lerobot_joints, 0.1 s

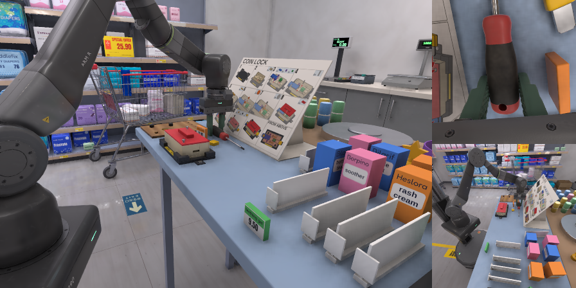R joints -49 47 67 0 66 -62, 497 403 13, 0 0 -100, -93 -36 0, 33. Torso joints 378. Base. Camera 370 -440 266, 14 93 -33, 99 -14 3
{"j1.pos": -48.9, "j2.pos": 47.0, "j3.pos": 66.9, "j4.pos": 0.0, "j5.pos": 66.2, "j6.pos": -62.1, "grip.pos": 30, "t1.pos": 378.1, "forward.pos": 0.0, "left.pos": 0.0, "turn_left.pos": 0.0}

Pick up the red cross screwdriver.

{"j1.pos": -48.9, "j2.pos": 46.5, "j3.pos": 66.6, "j4.pos": 0.0, "j5.pos": 66.9, "j6.pos": -62.1, "grip.pos": 0, "t1.pos": 378.1, "forward.pos": -0.3, "left.pos": 0.2, "turn_left.pos": 0.0}
